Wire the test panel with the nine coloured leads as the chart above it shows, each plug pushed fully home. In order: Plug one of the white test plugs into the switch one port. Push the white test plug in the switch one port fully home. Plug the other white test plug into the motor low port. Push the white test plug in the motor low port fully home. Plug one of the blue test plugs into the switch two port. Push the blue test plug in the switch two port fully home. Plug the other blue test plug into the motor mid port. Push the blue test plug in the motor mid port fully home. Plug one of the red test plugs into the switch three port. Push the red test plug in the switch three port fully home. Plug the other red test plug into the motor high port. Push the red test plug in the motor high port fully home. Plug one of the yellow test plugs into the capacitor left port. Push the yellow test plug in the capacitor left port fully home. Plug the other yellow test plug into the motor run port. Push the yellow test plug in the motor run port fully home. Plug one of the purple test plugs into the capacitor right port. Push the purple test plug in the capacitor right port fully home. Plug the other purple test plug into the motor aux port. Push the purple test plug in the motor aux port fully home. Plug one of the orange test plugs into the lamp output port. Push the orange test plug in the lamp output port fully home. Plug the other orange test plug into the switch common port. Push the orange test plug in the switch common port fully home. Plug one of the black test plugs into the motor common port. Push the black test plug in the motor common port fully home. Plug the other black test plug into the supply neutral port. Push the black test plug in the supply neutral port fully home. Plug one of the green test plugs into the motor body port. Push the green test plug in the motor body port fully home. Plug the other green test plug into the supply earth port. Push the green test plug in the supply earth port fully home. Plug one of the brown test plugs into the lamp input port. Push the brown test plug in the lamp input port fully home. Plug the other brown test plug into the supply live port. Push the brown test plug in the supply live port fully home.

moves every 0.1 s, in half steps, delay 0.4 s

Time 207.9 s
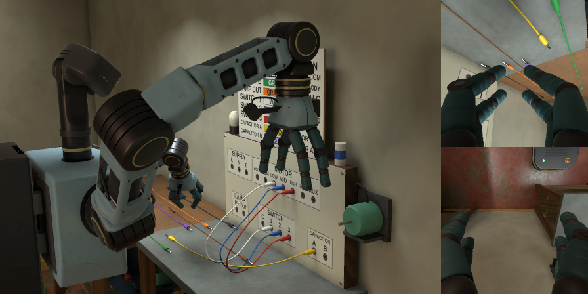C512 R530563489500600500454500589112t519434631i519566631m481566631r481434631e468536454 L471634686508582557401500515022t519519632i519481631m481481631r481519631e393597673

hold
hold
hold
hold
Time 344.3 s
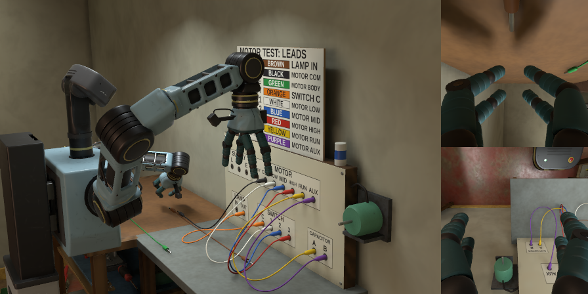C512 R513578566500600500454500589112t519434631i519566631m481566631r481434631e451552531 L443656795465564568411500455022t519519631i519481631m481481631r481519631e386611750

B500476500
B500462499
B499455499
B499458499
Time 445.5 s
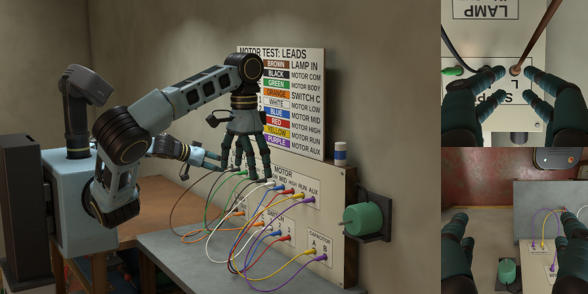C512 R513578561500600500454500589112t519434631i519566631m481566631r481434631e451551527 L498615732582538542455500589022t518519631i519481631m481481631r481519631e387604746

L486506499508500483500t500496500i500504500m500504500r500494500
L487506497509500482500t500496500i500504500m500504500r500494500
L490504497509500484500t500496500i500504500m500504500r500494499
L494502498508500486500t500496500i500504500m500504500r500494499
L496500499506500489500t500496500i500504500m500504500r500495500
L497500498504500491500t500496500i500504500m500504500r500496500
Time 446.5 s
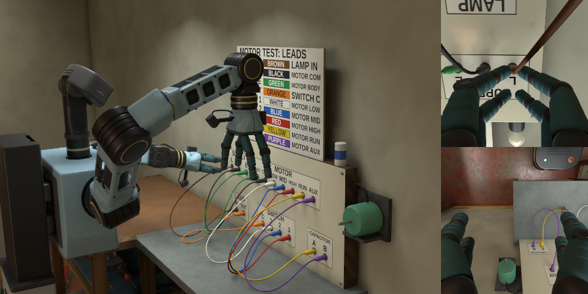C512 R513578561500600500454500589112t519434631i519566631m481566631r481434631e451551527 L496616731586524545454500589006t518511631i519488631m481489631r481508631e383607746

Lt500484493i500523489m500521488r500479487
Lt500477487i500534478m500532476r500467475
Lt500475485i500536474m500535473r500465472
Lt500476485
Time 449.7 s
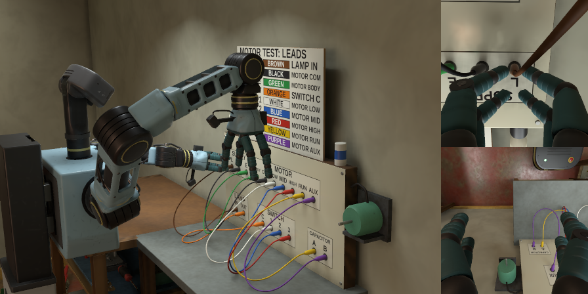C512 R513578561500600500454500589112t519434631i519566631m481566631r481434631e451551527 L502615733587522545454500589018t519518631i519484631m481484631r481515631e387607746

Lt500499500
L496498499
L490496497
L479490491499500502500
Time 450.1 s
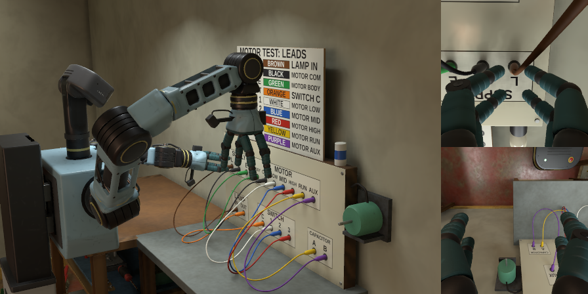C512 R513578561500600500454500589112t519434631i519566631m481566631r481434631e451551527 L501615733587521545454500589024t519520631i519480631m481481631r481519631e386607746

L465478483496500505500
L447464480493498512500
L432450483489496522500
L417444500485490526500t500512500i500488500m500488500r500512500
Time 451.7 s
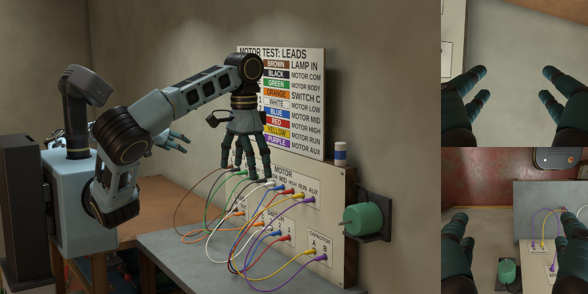C512 R513578561500600500454500589112t519434631i519566631m481566631r481434631e451551527 L458602754558552563426501567069t519543631i519457631m481458631r481542631e359597742

L480502520
L490500507499496502500
hold
hold
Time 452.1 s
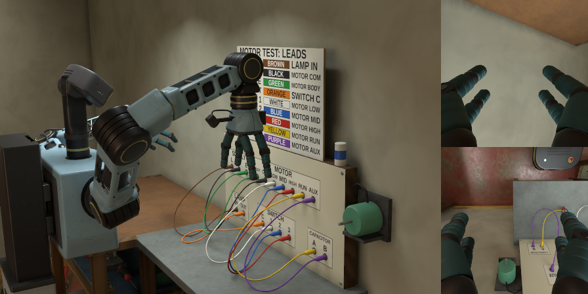C512 R512578561500600500454500589112t519434631i519566631m481566631r481434631e451551527 L446604767544557570415500553069t519543631i519457631m481458631r481542631e350597739

hold
hold
hold
hold
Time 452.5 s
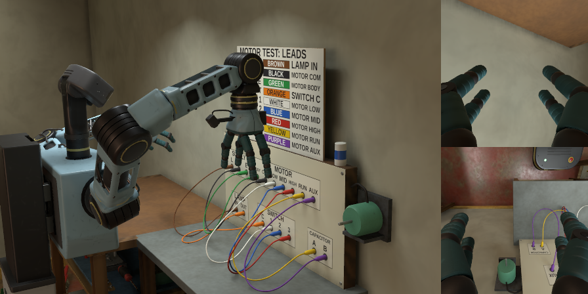C512 R513578561500600500454500589112t519434631i519566631m481566631r481434631e451551527 L444604769542558570414500551069t519543631i519457631m481458631r481542631e350597738

hold
hold
hold
hold
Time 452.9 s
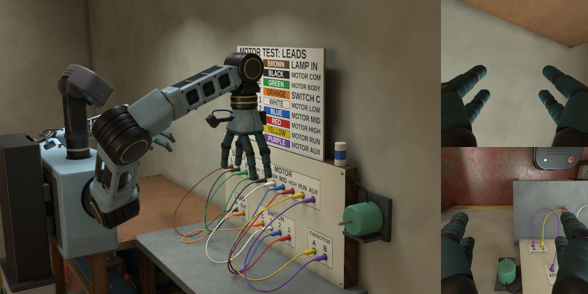C512 R513578561500600500454500589112t519434631i519566631m481566631r481434631e451551527 L445604769542558570414500551069t519543631i519457631m481457631r481542631e350597738

hold
hold
hold
hold
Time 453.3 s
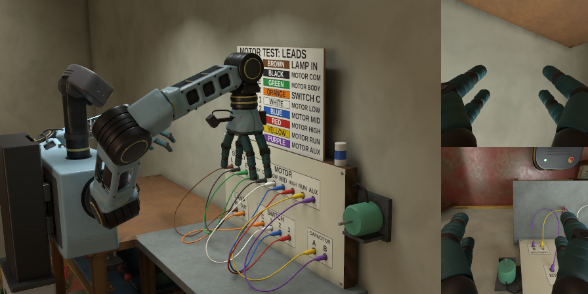C512 R513578561500600500454500589112t519434631i519566631m481566631r481434631e451551527 L445604769542558570414500551069t519543631i519457631m481458631r481542631e350597738

done
